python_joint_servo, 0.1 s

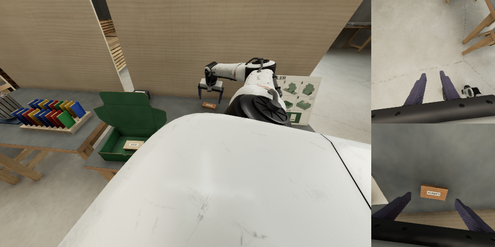R joints 107 103 -124 58 -101 62 -126, 192 -852 863, -2 -34 -94, 100 -4 0, 128. L joints 146 77 -114 126 -74 97 -128, 368 328 1135, 28 0 -96, 6 -100 1, 40. Torso joints 388. Base. Head -70 44. Camera 98 -77 1360, 24 -67 -70, -94 -34 0
right.servo_j([1.876, 1.790, -2.157, 1.004, -1.761, 1.073, -2.202])
right.gripper.move(0.128)
left.servo_j([2.556, 1.339, -1.982, 2.208, -1.291, 1.700, -2.227])
left.gripper.move(0.040)
torso.move(0.388)
base.move(0.000, 0.000, 0.000)
head.move(-1.226, 0.772)

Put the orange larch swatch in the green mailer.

right.servo_j([1.876, 1.765, -2.212, 0.971, -1.715, 1.034, -2.210])
left.servo_j([2.555, 1.337, -1.982, 2.207, -1.291, 1.700, -2.227])
head.move(-1.223, 0.772)
